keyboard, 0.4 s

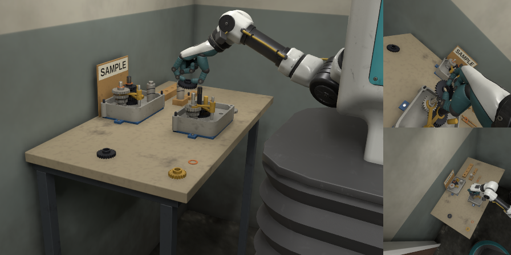R 0 319 1187, -15 99 3, -95 -15 28, 8, tips 18 31 107, 19 62 109, 6 45 63, -10 43 56, -22 42 51. Base. Camera 1261, 1 36 93, 100 -4 0

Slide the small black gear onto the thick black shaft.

> d22 r2 w52 i3 q2 j2 x8
